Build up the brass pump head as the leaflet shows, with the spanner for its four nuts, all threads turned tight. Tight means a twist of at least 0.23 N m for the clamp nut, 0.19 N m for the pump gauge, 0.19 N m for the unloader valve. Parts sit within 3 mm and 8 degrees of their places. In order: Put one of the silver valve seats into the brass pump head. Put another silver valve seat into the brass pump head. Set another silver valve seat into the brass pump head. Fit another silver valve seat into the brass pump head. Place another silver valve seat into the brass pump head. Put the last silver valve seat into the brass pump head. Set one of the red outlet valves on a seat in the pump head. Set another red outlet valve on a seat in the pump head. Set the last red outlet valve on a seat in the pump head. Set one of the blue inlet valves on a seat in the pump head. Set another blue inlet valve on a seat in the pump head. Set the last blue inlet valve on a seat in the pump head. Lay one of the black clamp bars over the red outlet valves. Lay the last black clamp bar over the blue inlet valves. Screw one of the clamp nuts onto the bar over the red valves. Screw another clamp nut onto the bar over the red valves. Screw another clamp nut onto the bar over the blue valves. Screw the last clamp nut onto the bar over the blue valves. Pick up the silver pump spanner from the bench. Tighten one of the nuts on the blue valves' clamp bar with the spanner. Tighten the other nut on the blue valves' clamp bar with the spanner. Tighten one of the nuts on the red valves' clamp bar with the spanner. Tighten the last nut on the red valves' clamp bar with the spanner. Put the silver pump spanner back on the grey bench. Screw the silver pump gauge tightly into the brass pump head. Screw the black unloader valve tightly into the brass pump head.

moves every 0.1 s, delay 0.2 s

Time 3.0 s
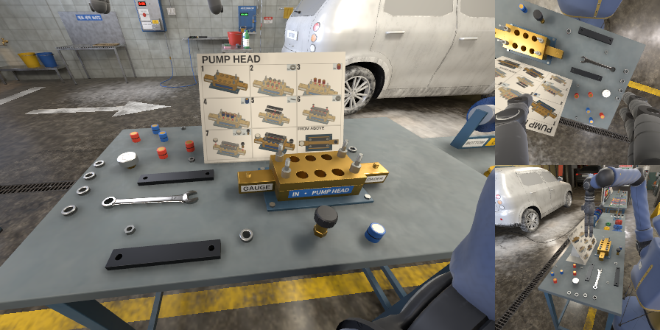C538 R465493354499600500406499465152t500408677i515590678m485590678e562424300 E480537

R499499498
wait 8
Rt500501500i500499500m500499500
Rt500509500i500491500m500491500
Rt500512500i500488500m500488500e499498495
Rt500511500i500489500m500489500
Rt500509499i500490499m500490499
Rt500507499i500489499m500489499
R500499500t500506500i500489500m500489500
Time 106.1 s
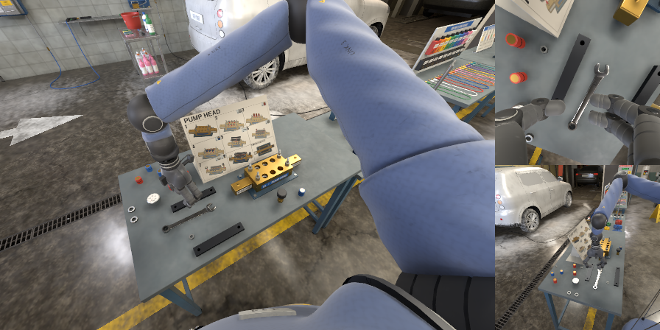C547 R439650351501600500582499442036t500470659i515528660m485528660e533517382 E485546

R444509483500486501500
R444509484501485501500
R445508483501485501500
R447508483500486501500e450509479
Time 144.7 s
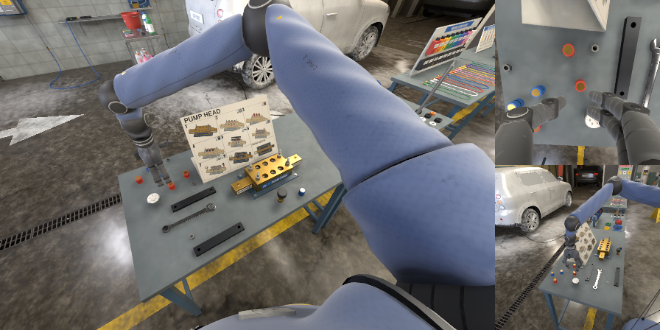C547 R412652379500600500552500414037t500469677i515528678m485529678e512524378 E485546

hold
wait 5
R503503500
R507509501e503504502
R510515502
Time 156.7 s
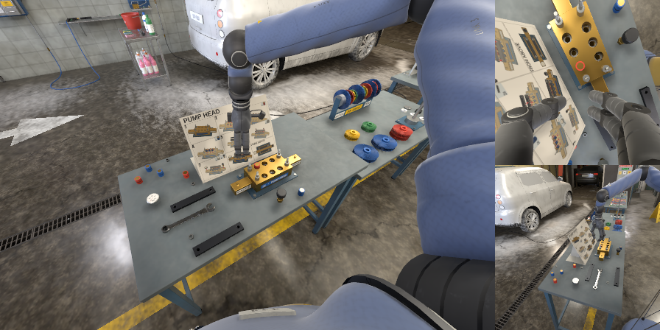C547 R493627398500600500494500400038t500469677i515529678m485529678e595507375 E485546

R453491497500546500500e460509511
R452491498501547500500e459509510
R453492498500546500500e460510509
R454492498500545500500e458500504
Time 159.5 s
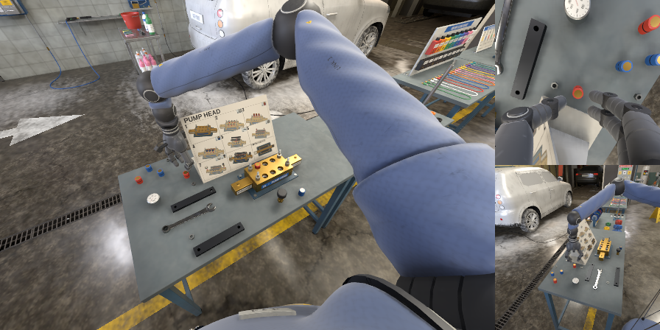C547 R429652397500600500422500563038t500469677i515529678m485529678e530527383 E485546

R499511498
R499517498e495511501
R499519499
R500518498
R499516498
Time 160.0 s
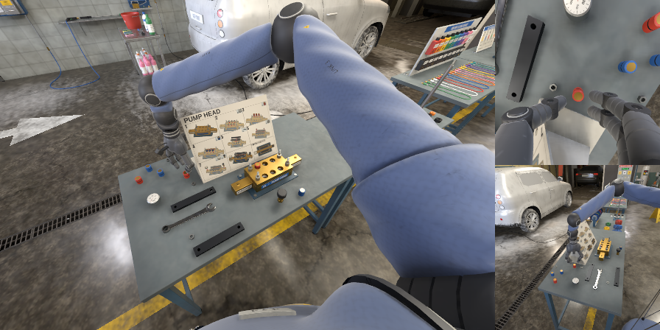C547 R429657396500600500422500563038t500469677i515529678m485529678e529529384 E485546

R499512498
R499508499
R500503499
hold
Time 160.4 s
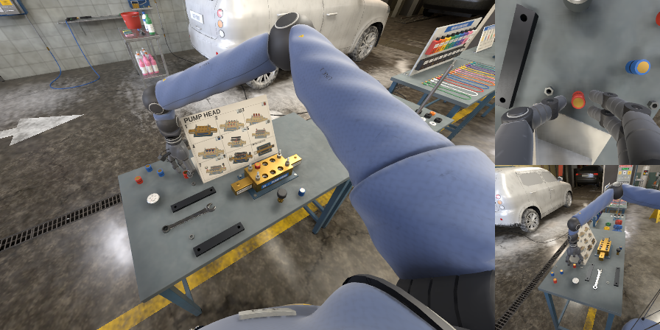C547 R429664396500600500422500563038t500469677i515529678m485529678e528534384 E485546

Rt500505500i500496500m500496500
Rt500506500m500495500
Ri500495500
Rt500506500i500495500m500495500
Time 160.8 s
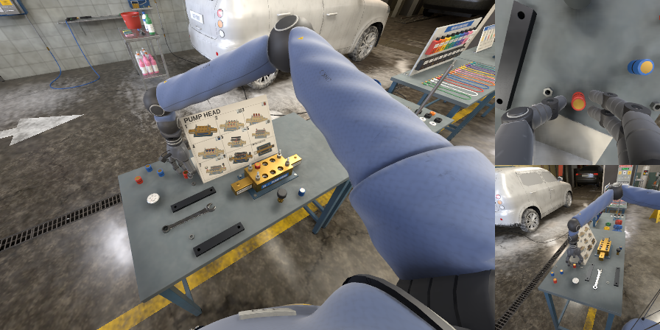C547 R429665396500600500422500563037t500470677i515529678m485529678e528535384 E485546

Rt500506500i500496500m500495500
Rt500506500i500495500m500495500
Rt500506500i500495500m500495500
Rt500506500m500495500
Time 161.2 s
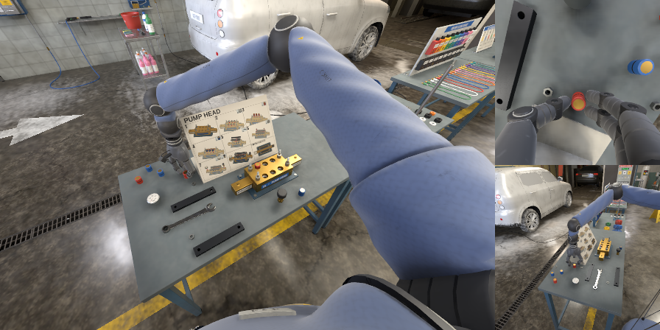C547 R429665396500600500422500563023t500477677i515523678m485523678e528535384 E485546

Rt500500499i500495500m500501500
Rt500505498i500497499m500496499
Rt500510495i500493497m500492497
Rt500513495i500493497m500490497
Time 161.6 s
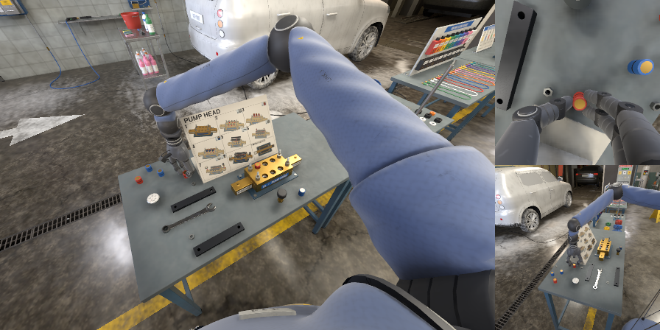C547 R429665396500600500422500563017t500481678i515520678m485520679e528535384 E485546

Rt500510496i500494497m500493497
Ri500493498
hold
Rt500510497m500492498
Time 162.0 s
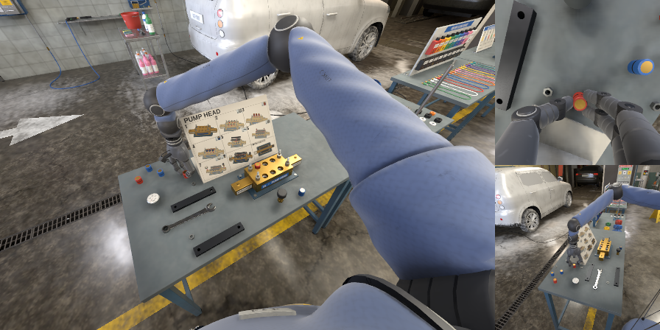C547 R429665396500600500422500563015t500482676i515519678m485519678e528535384 E485546

hold
Rt500510496i500492497
R499494499m500491497
R499489499t500511496i500491497
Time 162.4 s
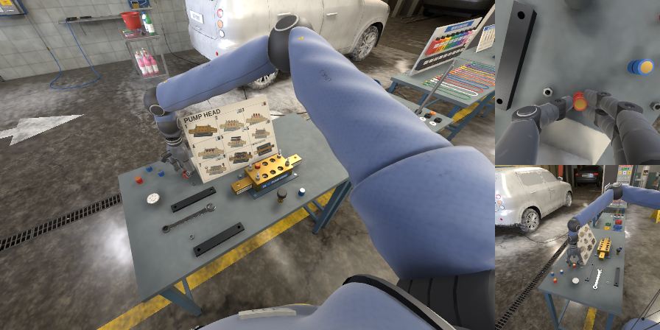C547 R429665396500600500422500563015t500482676i515519678m485519678e528535384 E485546

R499486499
R499485498
R499484498e499489498
R499483497500499500500t500512495m500490496e499488498
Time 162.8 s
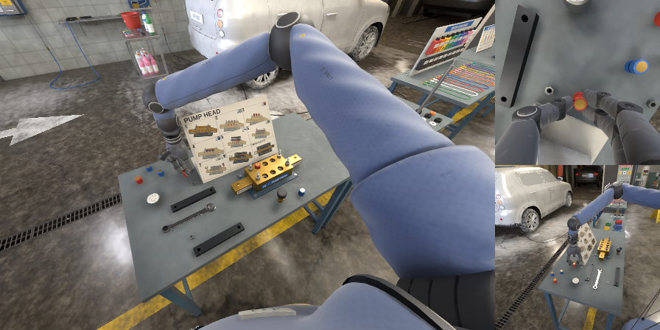C547 R429662396500600500422500563014t500482676i515519678m485519678e528533384 E485546

R496482491500494500500
R493483484500488500500i500490496
R492486478500484499500
R494489477500481499500m500490496
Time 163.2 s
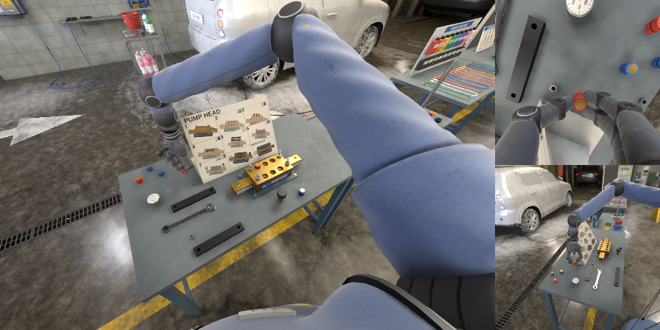C547 R429656395500600500420500560014t500483676i515519678m485519678e529528384 E485546

R504490481500477500500t500513495
R516489487500472500500e513482498
R530488495500466500500e523476498
R540486499499461500500e532474498
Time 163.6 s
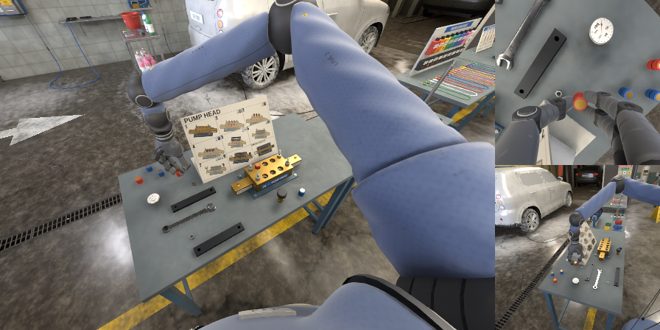C547 R427651387500600500407500536014t500483676i515519678m485519678e528522382 E485546

R549485505499459500500e542473498
R554485508500458500500
R555485510500459499500
R555485511499459499500e545477493
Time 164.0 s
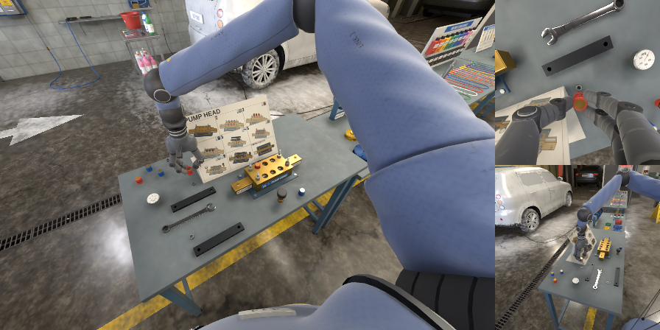C547 R443646387500600500401500484014t500483676i515519678m485519678e540511381 E485546

R555486512499460499500e546477491
R555485511500460499500e545477489
R555486511500460499500e544478487
R555487511500459499500e543480486
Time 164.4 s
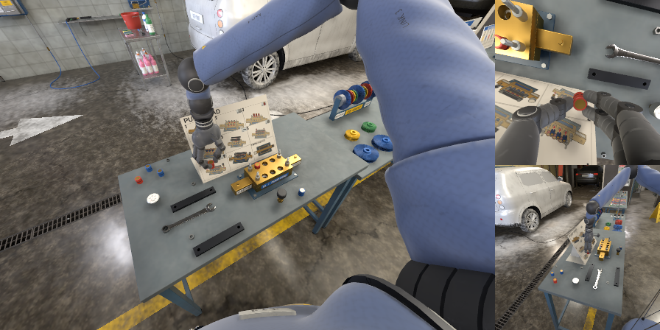C547 R466640392500600500427499432014t500483676i515519678m485519678e560500378 E485546

R556489512500459499500e543483485
R555491511500459500500
R554496511500460500500e549504490
R552500510500462499500e548513493
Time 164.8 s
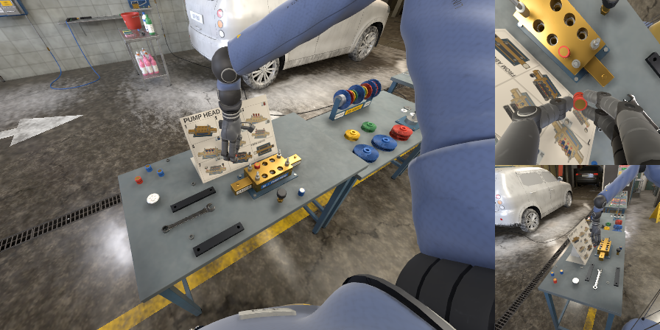C547 R489636397500600500477500403014t500483676i515519678m485519678e579491372 E485546

R547507510500466499500e545522496
R539513508500470499500e542530499
R528521505500478499500e535542505
R517525503501486499500e526546508
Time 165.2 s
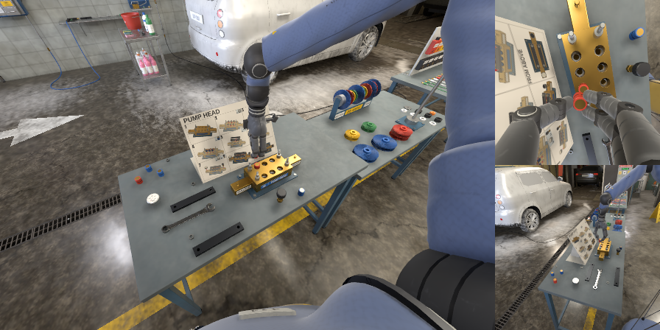C547 R511636402499600500530500405014t500483676i515519678m485519678e599494368 E485546

R508523501501493499500e517544509
R502517500e512535507
R499508499e507521504
hold
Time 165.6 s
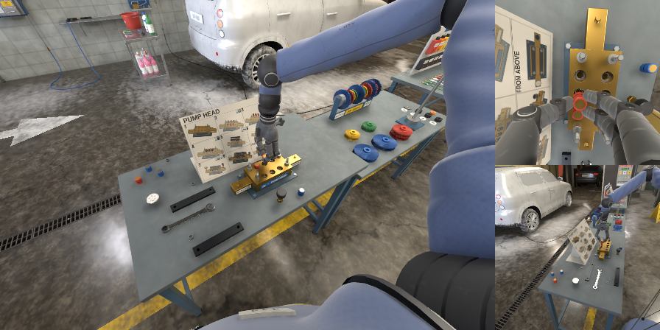C547 R519646404500600500552500414014t500483676i515519678m485519678e610511370 E485546

hold
hold
hold
hold
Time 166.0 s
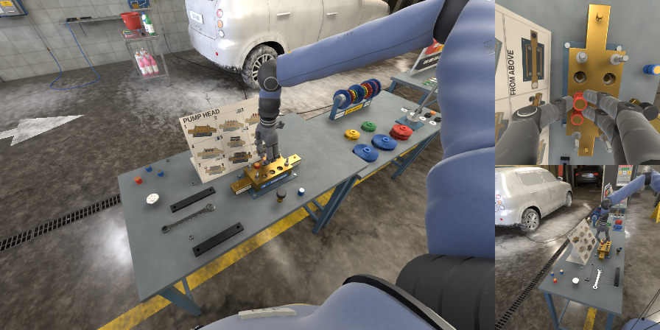C547 R520648404500600500552500414014t500483676i515519678m485519678e612516371 E485546

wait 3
R499500499
R498501499
R498502499
R499501499
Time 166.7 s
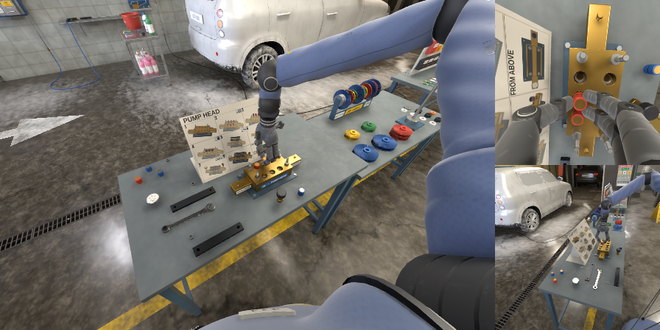C547 R520648404500600500552500414014t500483676i515519678m485519678e612516371 E485546

R500501499
R500501499
hold
R499499498
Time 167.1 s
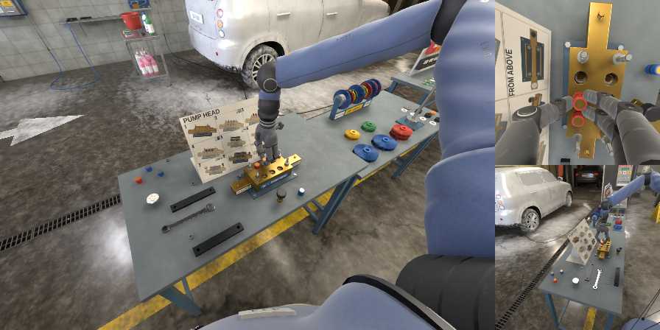C547 R519650404500600500552500414014t500483676i515519678m485519678e611516371 E485546

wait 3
R499500499
R499502499
R499503499
R499503498
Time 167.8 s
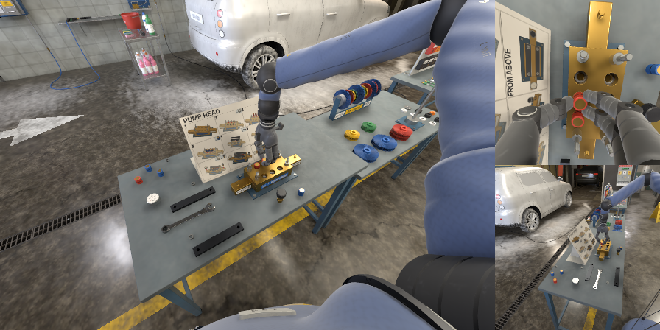C547 R519650404500600500552500414014t500483676i515519678m485519678e611517372 E485546

R499503498
R499502499
R499501499
Rt500509497i500492498m500492498
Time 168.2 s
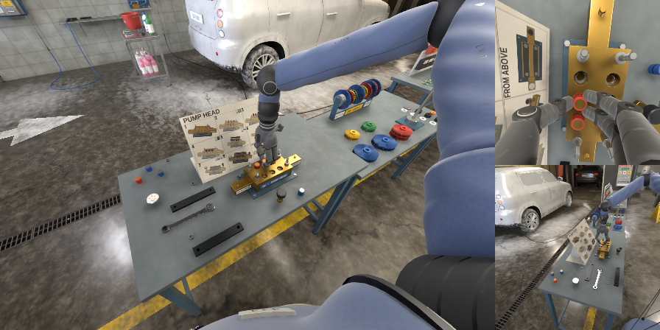C547 R519652404500600500552500414014t500483676i515519678m485519678e611518372 E485546

Rt500503499i500497499m500497499
Rt500499500i500501500m500501500
Rt500498500i500502500m500502500
Rt500497500i500503500m500503500
Rt500496500i500504500m500504500
Ri500504500m500504500
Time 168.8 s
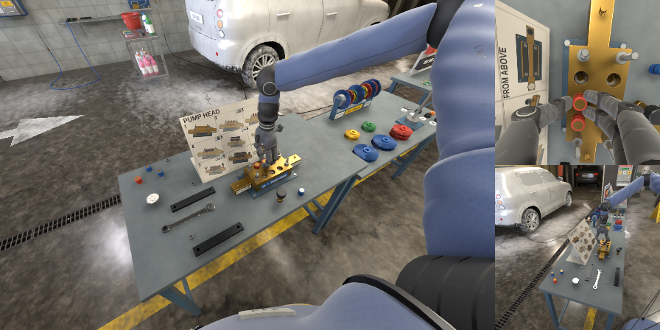C547 R519652404500600500552500414017t500481677i515520678m485520678e611518372 E485546

Ri500504500m500504500
Rm500504500
hold
Ri500502501m500503501
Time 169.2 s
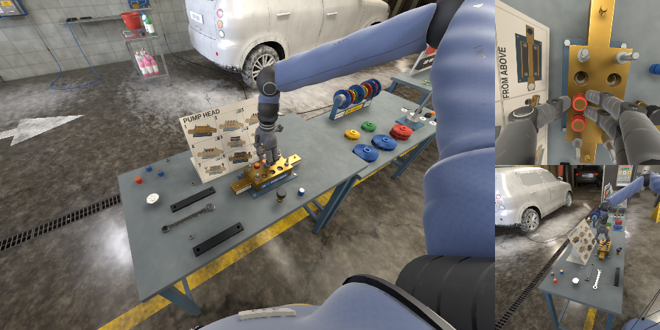C547 R519653404500600500552500414024t500477677i515523677m485523677e611518372 E485546

hold
Rm500501501
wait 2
R499491499
R498483498m500500501
R493474497t500498500i500498500m500498500
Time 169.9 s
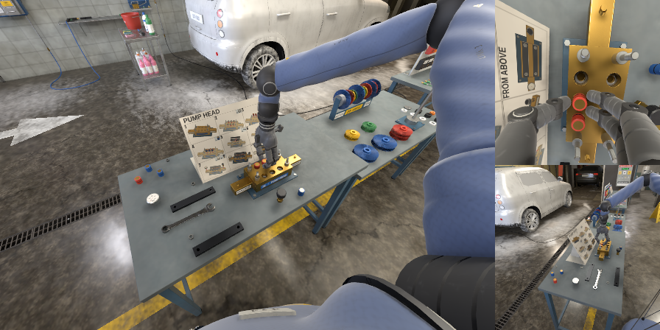C547 R519652404500600500552500414026t500477677i515525678m485526678e611518372 E485546

R486470495e494484498
R473469494500500500500e482482502
R460473491t500495500i500503500m500503500e471484507
R450479488t500494500i500505500m500505500e461488511
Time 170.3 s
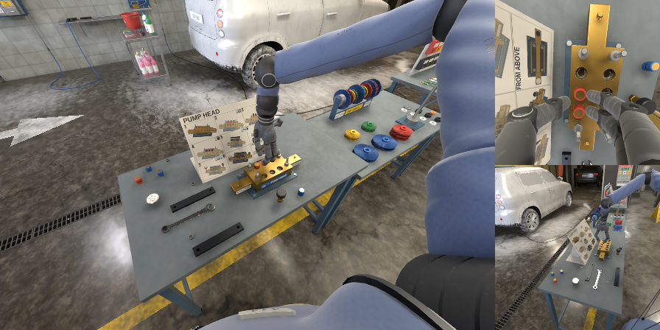C547 R516644403500600500552500414027t500476677i515525678m485525678e610513371 E485546

R445485487i500505500
R443491486
R443494486e452500513
R443496486e450500511
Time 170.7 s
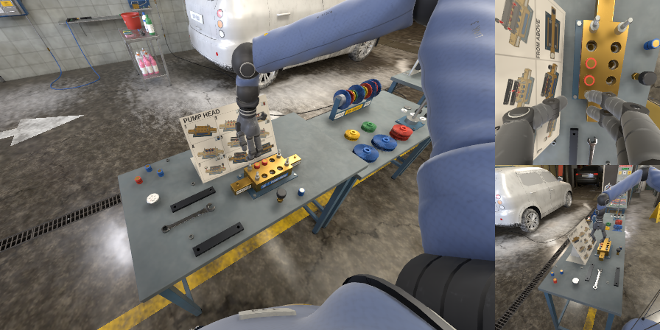C547 R498635399500600500552500414036t500470677i515528678m485529678e595507375 E485546

R443498486e450502510
R443500486e449504508
R443501486e449504506
R442502486
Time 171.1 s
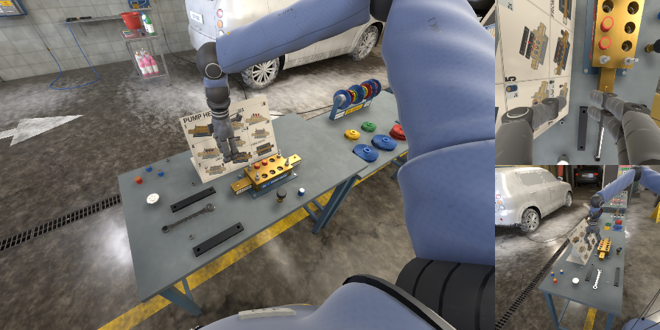C547 R474634394501600500552500414038t500469677i515529678m485530678e573507379 E485546

R442502486
R443503487
R443502489e447508498
R442503491e446508496
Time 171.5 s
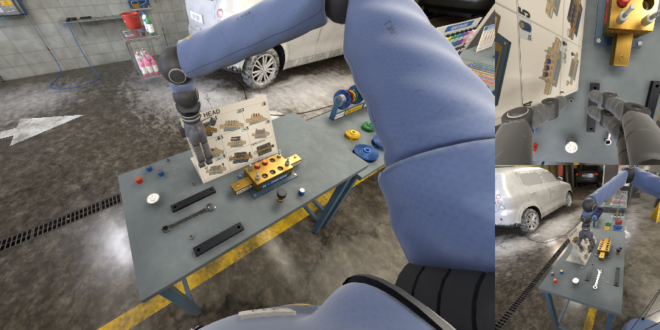C547 R451635388501600500552499414038t500469677i515529678m485530678e551508381 E485546

R442503492e446509494
R442503493e446511492
R441502496e446511489
R441502498e445513487
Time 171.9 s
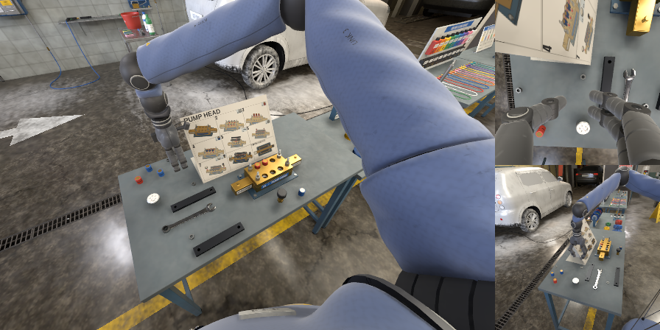C547 R427636385501600499552499414038t500469677i515529678m485530678e528511379 E485546

R441503500e445513484
R442504502
R442505504
R443509505
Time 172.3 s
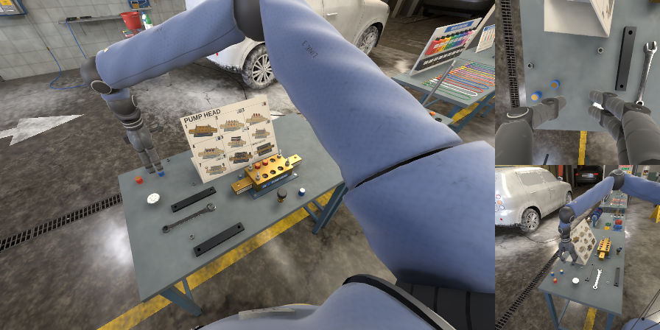C547 R403638384501600499552499414038t500469677i515529678m485530678e505515373 E485546

R447515505
R457522504
R469525503
R484523501
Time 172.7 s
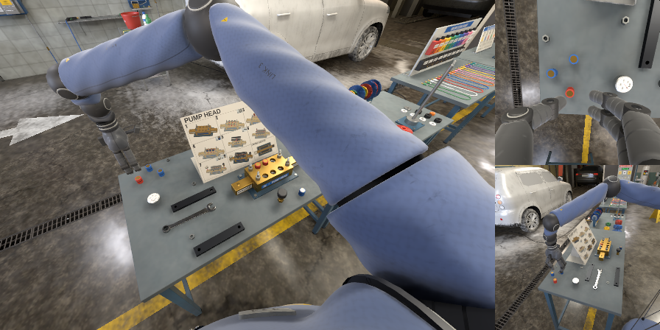C547 R380642386501600499552499414038t500469677i515529678m485530678e482523364 E485546

R494516501
R500508500
R501502500
hold
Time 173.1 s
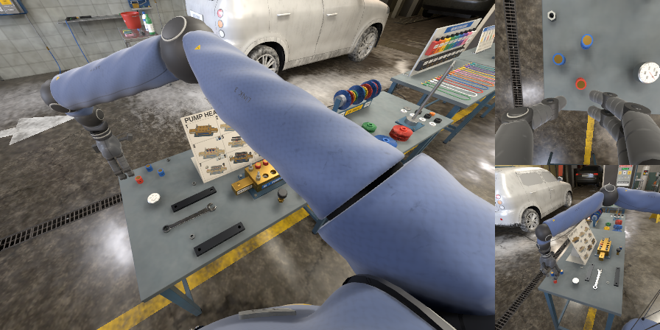C547 R371651387501600499552499414038t500469677i515529678m485530678e472532359 E485546

hold
hold
hold
hold
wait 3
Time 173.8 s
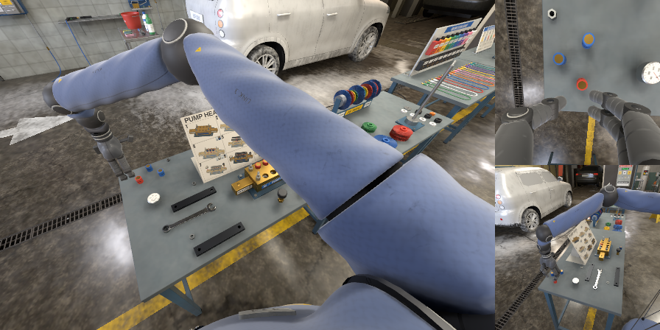C547 R371652387500600500552500414038t500469677i515529678m485530678e472532359 E485546

hold
R502499499
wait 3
R506503500
R511508501
R514514502
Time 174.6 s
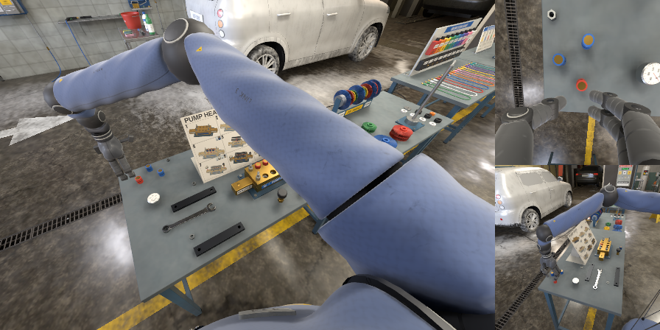C547 R371652388500600500552500414038t500469677i515529678m485530678e473532359 E485546

R514517502
R510519501
R504517500e499512501
R500514498e495510498
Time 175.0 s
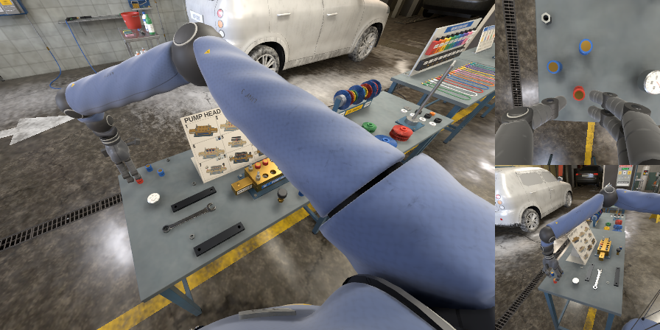C547 R376658389500600500552500414038t500469677i515529678m485530678e477535363 E485546

R500509498
R500505499
hold
hold
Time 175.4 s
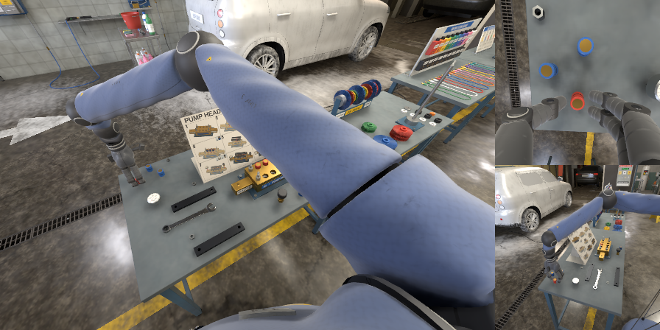C547 R377665389500600500552500414038t500469677i515529678m485530678e477538363 E485546

Rt500505500i500496500m500496500
Ri500495500m500495500
Rt500505500i500495500m500495500
Rt500505500i500495500m500495500
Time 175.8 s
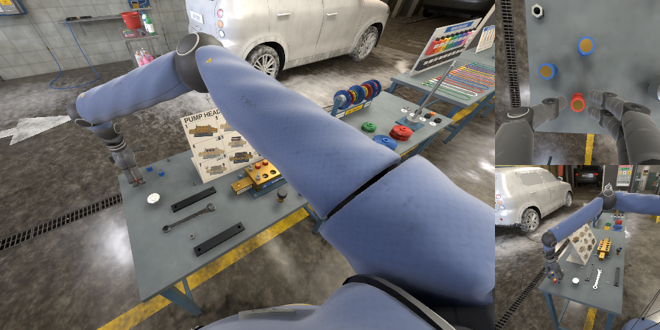C547 R377665389500600500552500414034t500471677i515528678m485528678e477538363 E485546

Rt500505500i500495500m500495500
R501498499t500505500i500495500m500495500
Rt500505500i500495500m500495500
Rt500505500i500495500m500495500
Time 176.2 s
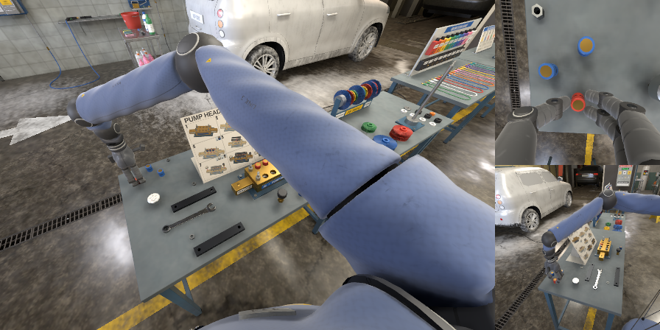C547 R377665389500600500552500414022t500477677i515522678m485522678e477538363 E485546

Rt500501500i500495500m500499500
Rt500500499i500495500
Rt500505498i500498499m500496498
Rt500511496i500496498m500492497
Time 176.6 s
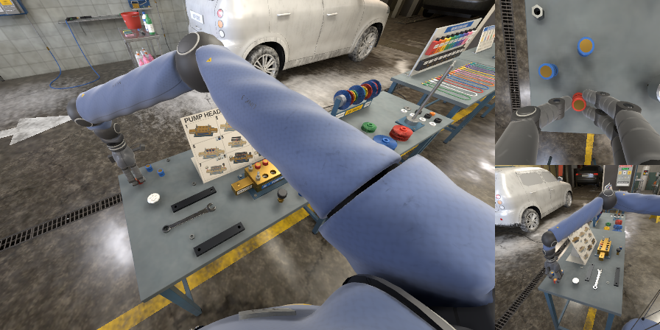C547 R377665389500600500552500414017t500479677i515517678m485520679e477538363 E485546

Rt500513496i500495497m500491497
Ri500494497
Rt500510496i500493497
Rm500490497
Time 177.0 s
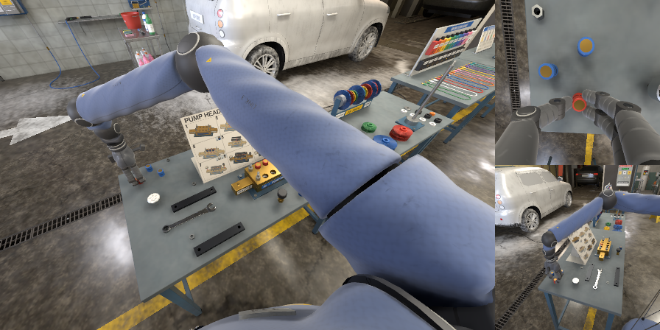C547 R377665389500600500552500414015t500481677i515517678m485520678e477538363 E485546

Rt500510496
R500498499
R500494499
R500489499t500511496
R501486499i500492498
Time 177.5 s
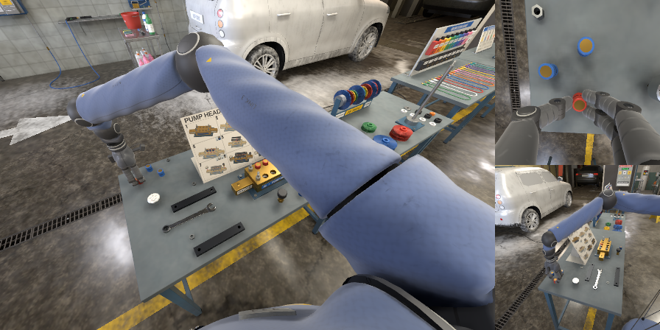C547 R377665389500600500552500414014t500481676i515517678m485520678e477538363 E485546

R501485499m500489497
R501484499i500492497
R501481499
R504473499
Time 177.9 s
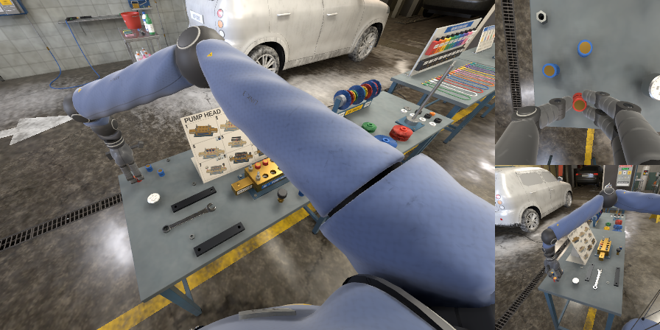C547 R377660389500600500552500414014t500482676i515517678m485520678e477535363 E485546

R509465498
R520462497
R530464495t500512495i500492497m500489496
R543472493t500513495i500491497m500488496
